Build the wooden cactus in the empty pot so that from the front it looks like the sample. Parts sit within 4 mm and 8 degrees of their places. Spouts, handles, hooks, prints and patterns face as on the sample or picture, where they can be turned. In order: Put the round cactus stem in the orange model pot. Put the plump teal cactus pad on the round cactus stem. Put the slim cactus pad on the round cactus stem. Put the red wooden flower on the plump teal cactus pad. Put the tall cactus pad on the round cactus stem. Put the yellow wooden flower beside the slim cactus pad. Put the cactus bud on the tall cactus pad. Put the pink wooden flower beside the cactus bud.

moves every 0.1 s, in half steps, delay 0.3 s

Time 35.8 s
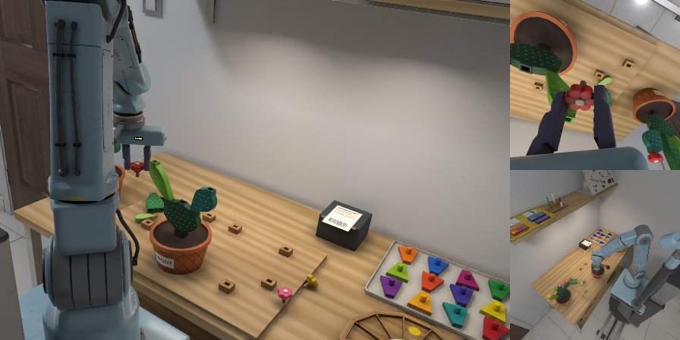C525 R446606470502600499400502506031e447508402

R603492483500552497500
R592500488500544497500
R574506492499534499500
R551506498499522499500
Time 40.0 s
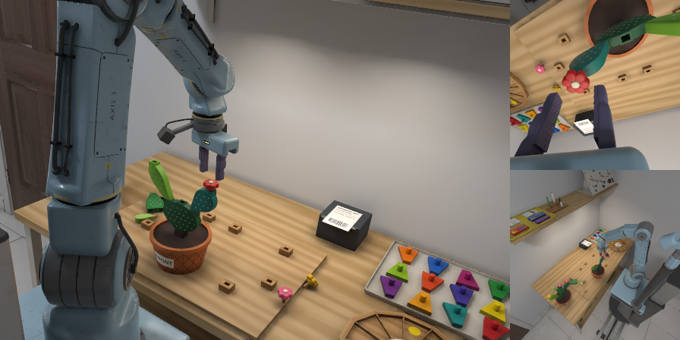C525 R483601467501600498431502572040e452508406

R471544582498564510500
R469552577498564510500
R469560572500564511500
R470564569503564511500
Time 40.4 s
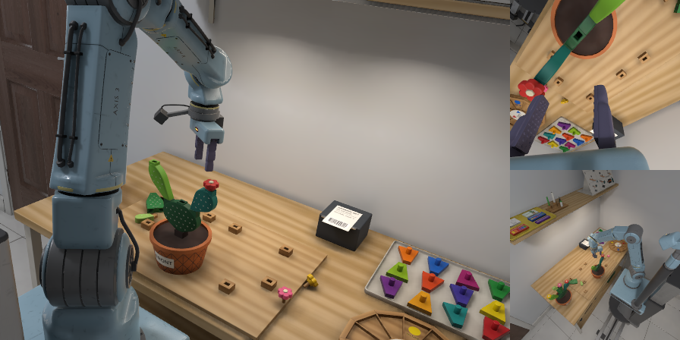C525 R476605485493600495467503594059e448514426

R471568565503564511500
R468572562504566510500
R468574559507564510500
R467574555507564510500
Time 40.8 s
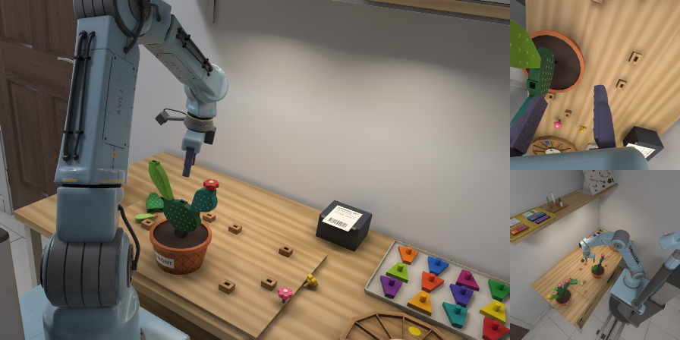C525 R469618501484599500515502599059e445523443

R467578555508564509500e467548552
R465578551510562507500e463550548
R464580546510562507500
R466576545508558506500
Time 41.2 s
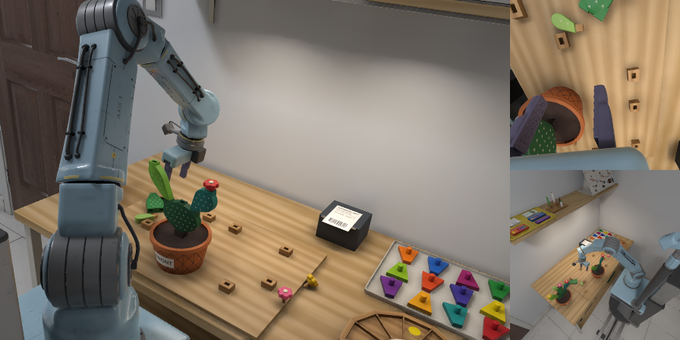C525 R462635514480597512560502580059e439533455

R468564536508548503500
R474552528508538503500
R483534517507524501500
R489522511503514500500
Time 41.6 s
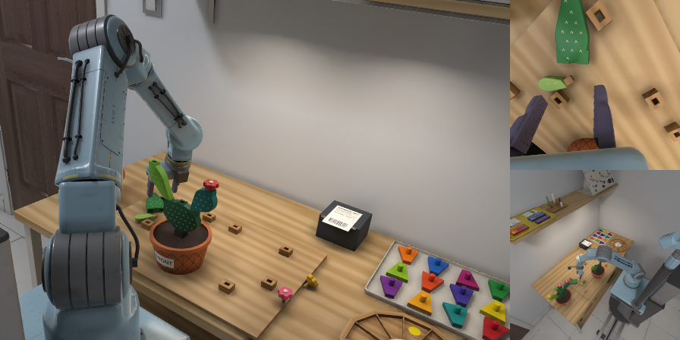C525 R454652524484595526589502546059e430544464

R494508506501506499500
hold
R501500499
hold
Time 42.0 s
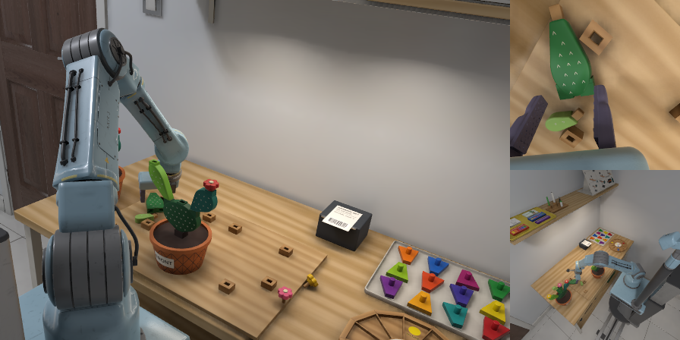C525 R451658527489594531595501530059e427548466

R500502500
R499508504501502501500
R499518507
R497528508
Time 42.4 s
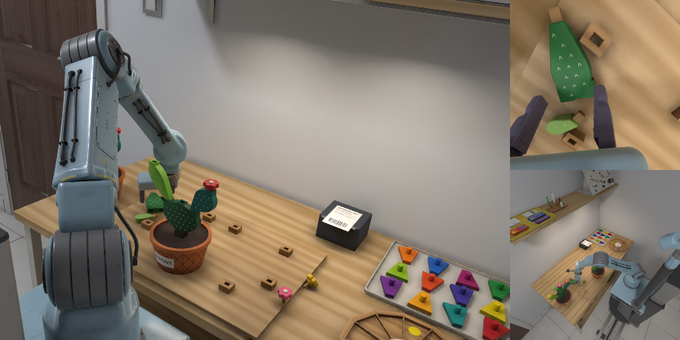C525 R451659527489594532595501530059e427548466

R496530510
R497524508
R499516507
R497508503
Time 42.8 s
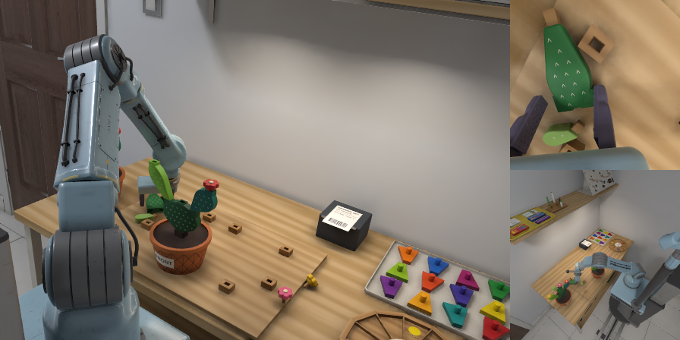C525 R450664529489594532596501529059e427552469

R496502499
hold
hold
R500500500500500500480
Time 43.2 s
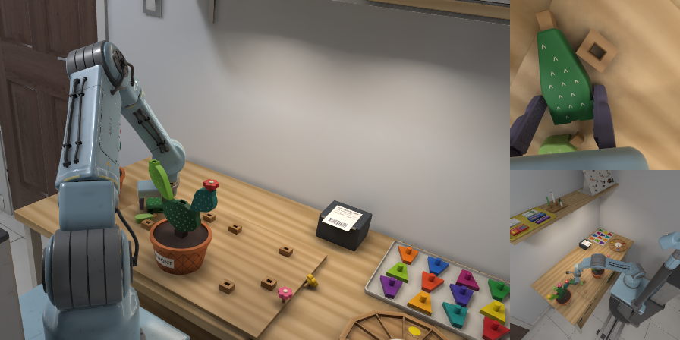C525 R449666530489594532596501529059e427554470

hold
hold
hold
hold
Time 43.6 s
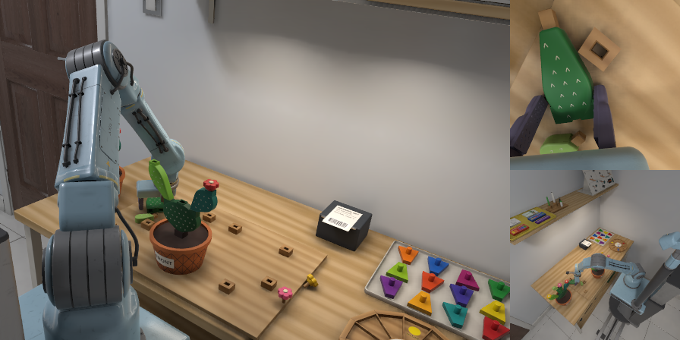C525 R449666530489594532596501529051e427554470

hold
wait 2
R496490499
R493478496497500500500
R499464482493504499500
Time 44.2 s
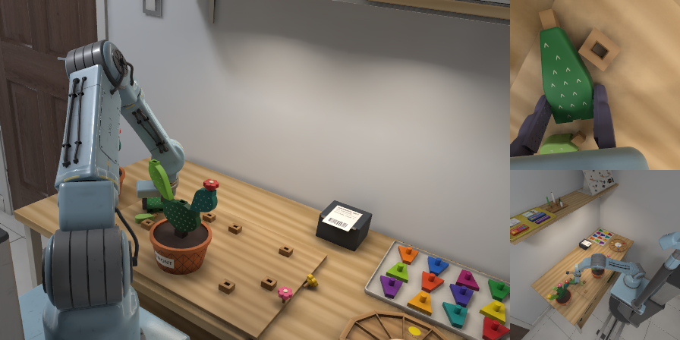C525 R449666530489594532596501529049e427554470

R509454469486508497500
R520438455475514494500
R526428447468518493500
R529418441461522491500
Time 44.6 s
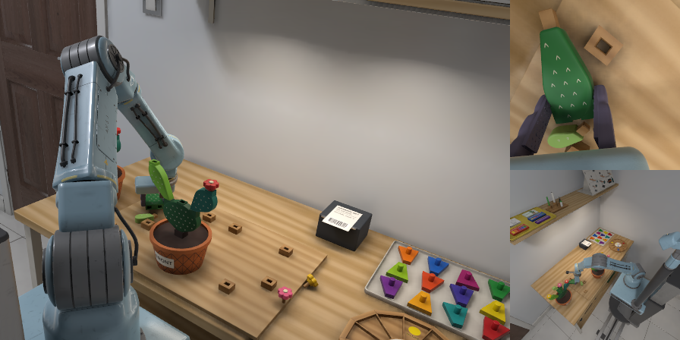C525 R449660527490595529596502527049e424549466

R532412435456524492500
R533412437453526495500
R535412435449526497500
R533412434448528498500
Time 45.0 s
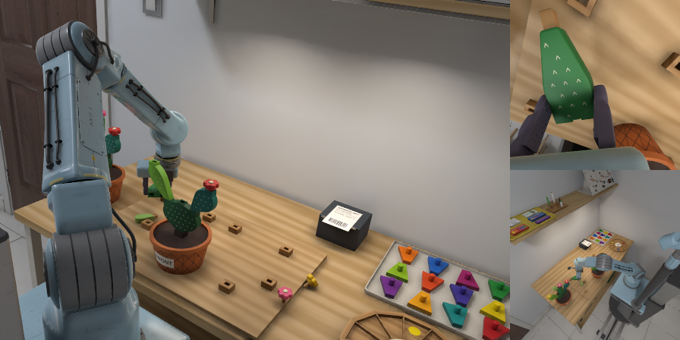C525 R455644515498600505599502514049e417544458

R533414434448528501500
R535418433446530505500
R532422432445530509500
R530430431445530512500
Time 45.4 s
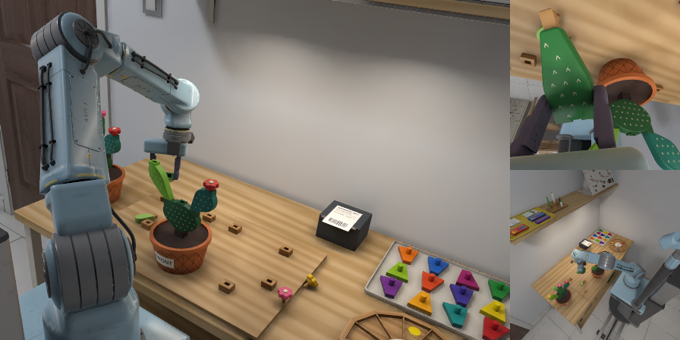C525 R462625501497595469600501494049e421540457

R532438430445530515500
R531448428443532519500
R528460425445532521500
R525478434453528521500
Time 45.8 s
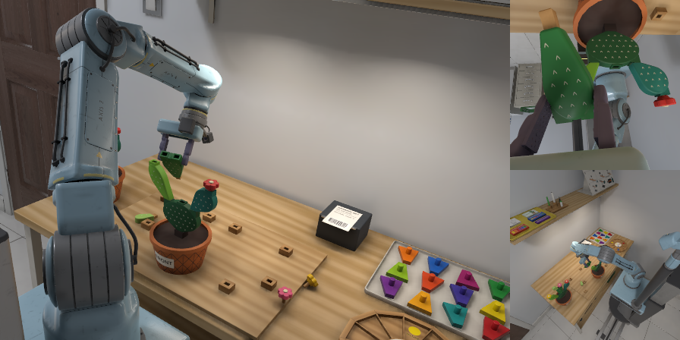C525 R469608486481575437596501472049e435538459

R519492445463522519500
R512502461476514515500
R506506475486508508500
R502504490493504504500
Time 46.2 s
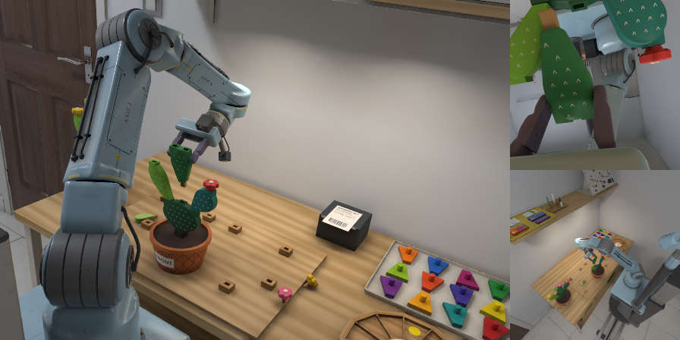C525 R475601472457544421588500452049e452536459

R500502497
hold
hold
hold
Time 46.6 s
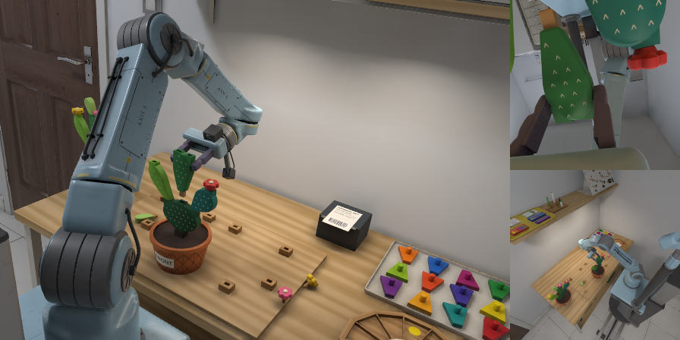C525 R476602467450533420585500447049e457537459

R500504500
R500510500501502499500
R500512500
R499510499
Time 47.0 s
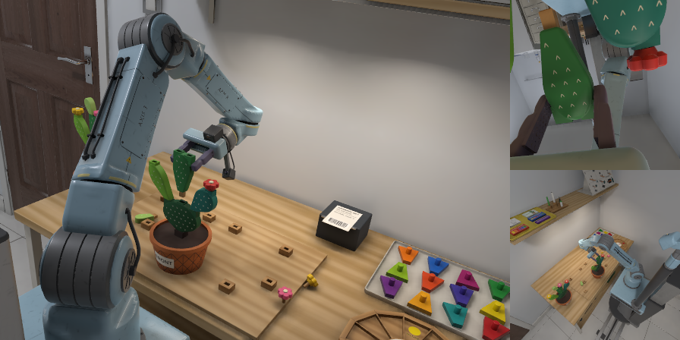C525 R476602467450533420585500447049e456537459

R500510500
R500512500
R500512500
R500510500
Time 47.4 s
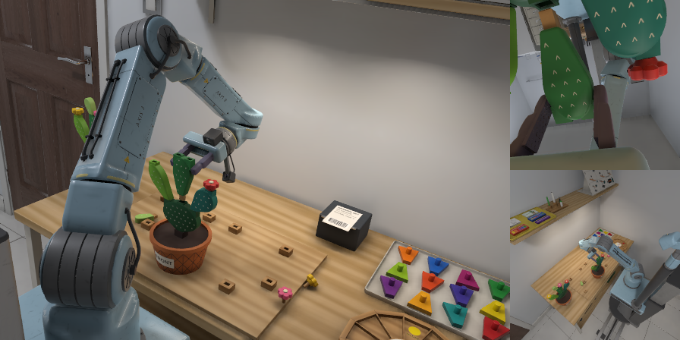C525 R476605467449534421584500446049e454539461

R500512500
R500512500
R500512500
R500512500
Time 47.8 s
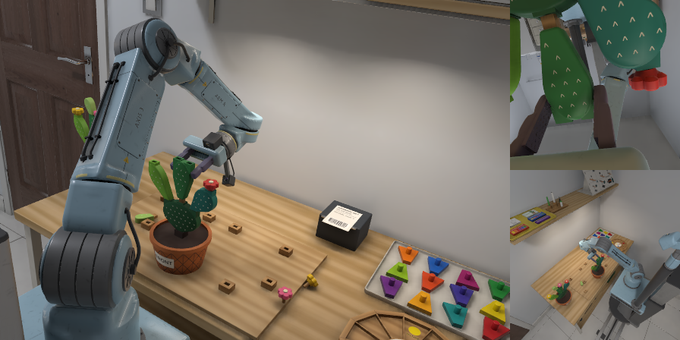C525 R476607467449534421584500446049e454541463

R500510500
hold
hold
R499502501500498500500
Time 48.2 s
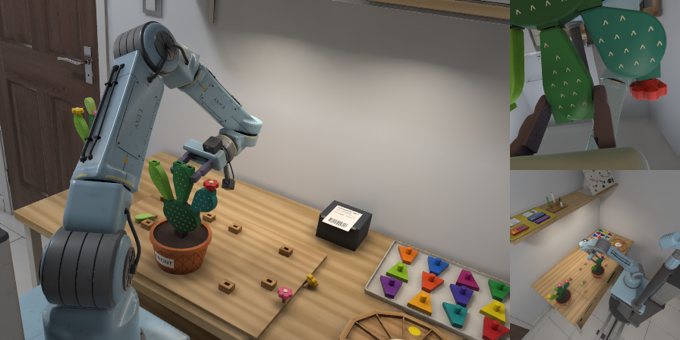C525 R476609467449533421584500446049e453542464

R499500501
hold
R500500500501500501510
R500500500501500501508
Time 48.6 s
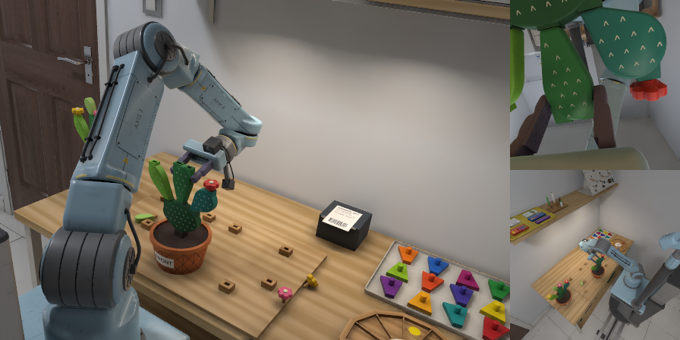C525 R476609467450533420585500447049e453542464

hold
hold
hold
hold
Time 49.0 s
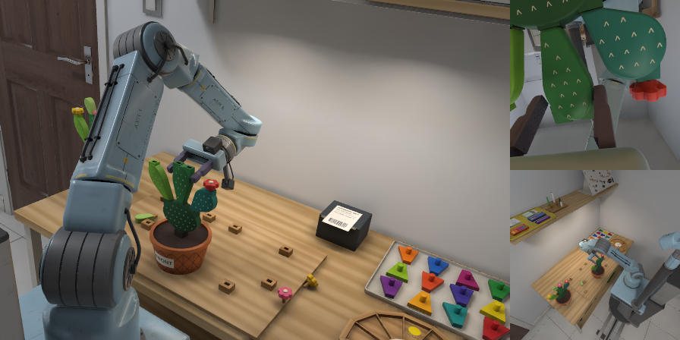C525 R476609467450534420585501447057e453542464

R508496509
R518492519
R525490526
R528490529e558500491
R535496524e579498484
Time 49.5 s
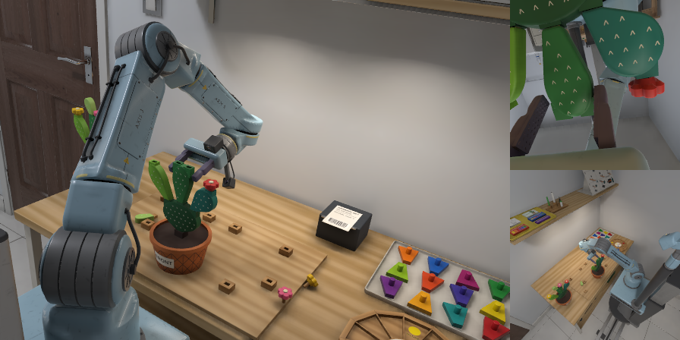C525 R478608469450534420585501447057e456542464

R541502516e591500478
R555512508e589510483
R574524501501500499486e592522485
R589538494509504497500e579528490
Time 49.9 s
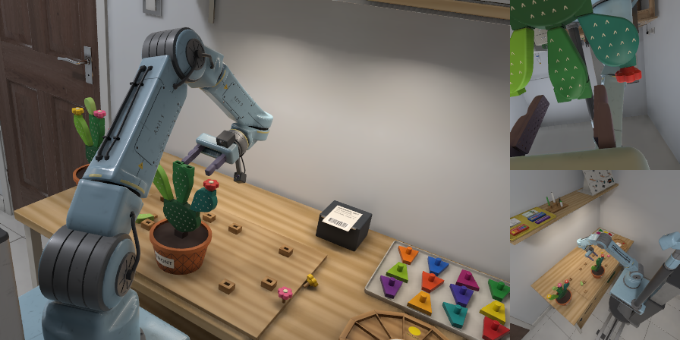C525 R485607474450534420585501447057e472542460

R598548486517508497500e557530495
R594554481527512493500e542522495
R591558478533516490500
R588560476540518486500
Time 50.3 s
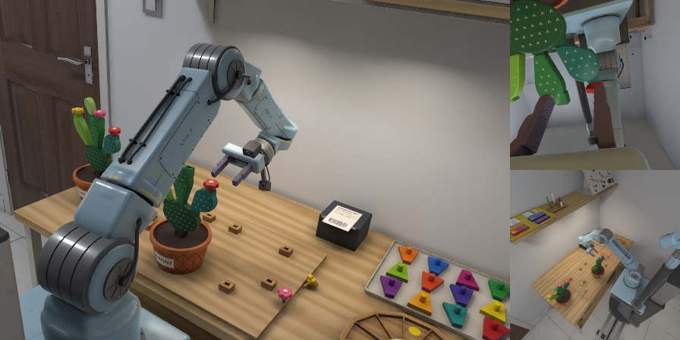C525 R503615473448539424583503445043e488548458

R585566476544520485500
R584568474548522481500
R582570473550524477500
R578570474551524472500
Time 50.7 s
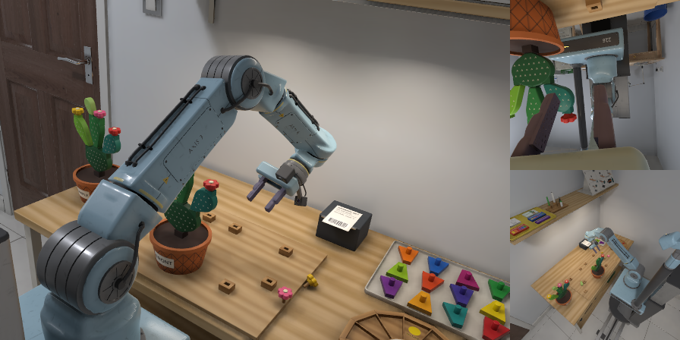C525 R523628468443563446576513436043e497550455

R575570474553524471500
R570568474550524468500
R567568474548526467500e540488444
R557562478541522468500e542492442
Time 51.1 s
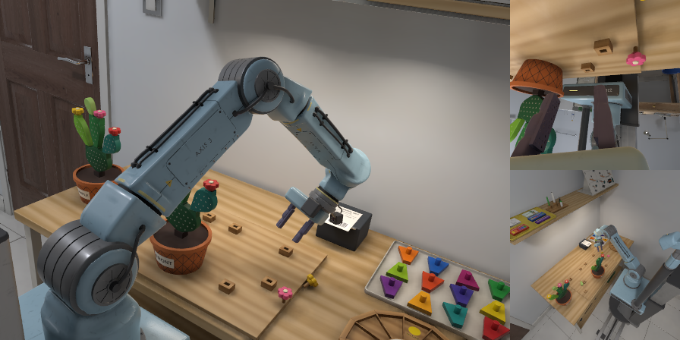C525 R540644462451586485566525430043e506548446

R547550482533518471500e536496451
R531538489526514478500
R518524490517508486500
R507512496507502493500
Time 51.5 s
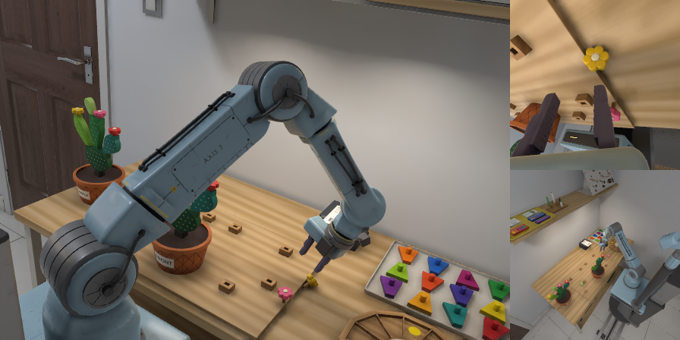C525 R553657458473594520560532427043e514547435

R501504499503500497500
R499502501
hold
hold
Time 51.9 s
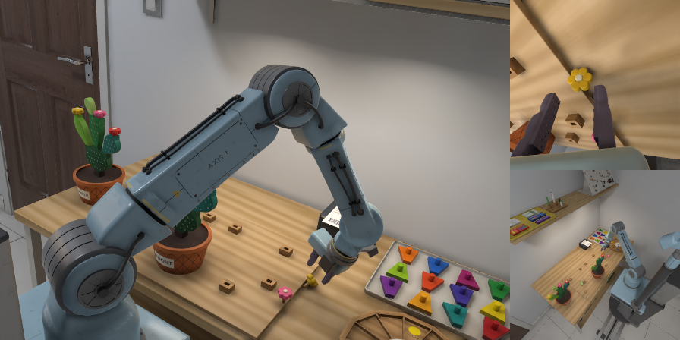C525 R556661456481594528560534427043e517547431

R497506503
R494514506497500500500
R491524508
R491530511
R494528508
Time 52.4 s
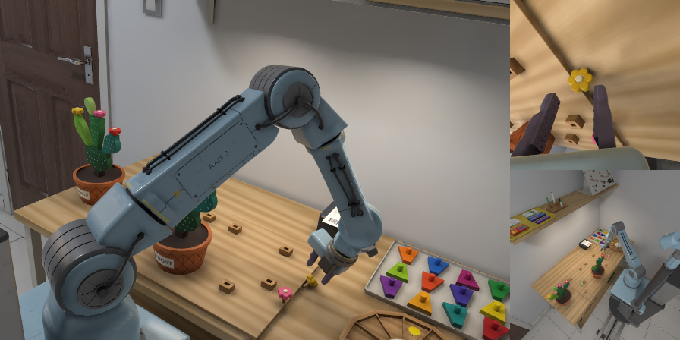C525 R555662457481594528560534427043e517548432

R497522506
R497510506
hold
R497500503
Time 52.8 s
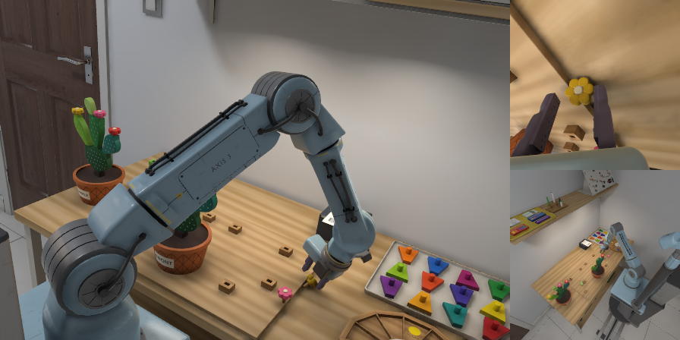C525 R554667459481594527560533427043e519551434

R499500501500500500480
hold
hold
hold
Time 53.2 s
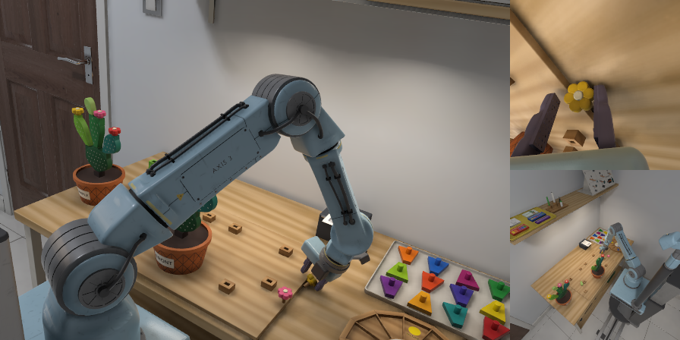C525 R553668459481594527560533427043e519552434

hold
hold
hold
hold
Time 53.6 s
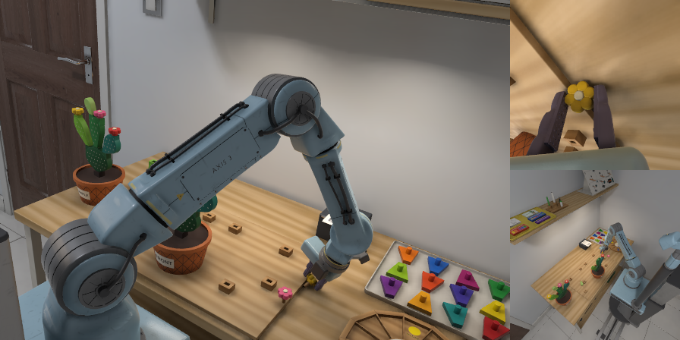C525 R553668459481594527560533427031e519552434

R500488500
R499470499
R491446503503502497500
R483426508504504493500
R466410517506508486500
R453406524509512480500
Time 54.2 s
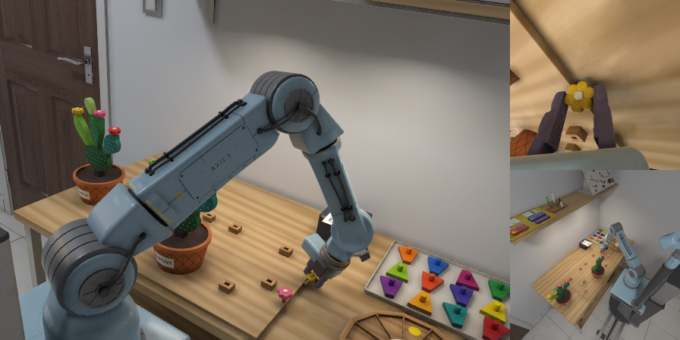C525 R553664459481594528559533427031e516547433

R445406529510514476500
R440410533512516472500
R437414536512518469500
R436418537512518469500
